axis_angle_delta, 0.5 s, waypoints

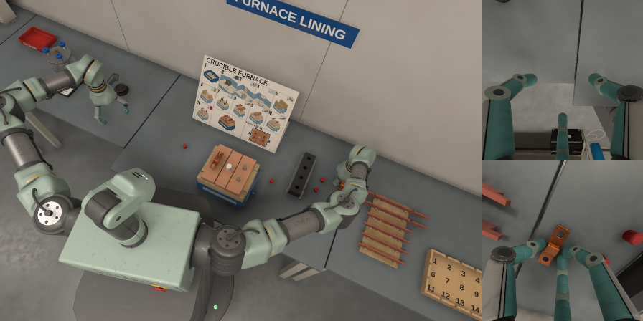R 487 -620 796, 0 0 -100, 27 96 0, 21, tips 0 -39 147, 8 4 147, -7 4 147. L 524 356 942, 0 0 -100, 29 -96 0, 90, tips 0 54 147, 46 -27 147, -46 -27 147. Base. Camera -88 -235 1953, 45 4 -89, 19 -98 6

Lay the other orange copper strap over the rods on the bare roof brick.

right position: 0.0 0.0 0.0; gripper: 0.1; thumb: 0.0 2.3 -0.3; index: -0.2 -0.2 -0.2; middle: 0.2 -0.1 -0.2
left position: 0.0 0.0 0.0; rotation: -0.98 0.21 0.03 0.1; gripper: 9.1; thumb: 0.0 0.1 0.0; index: 0.0 0.0 0.0; middle: 0.0 0.0 0.0
base: 0.0 0.0 0.0
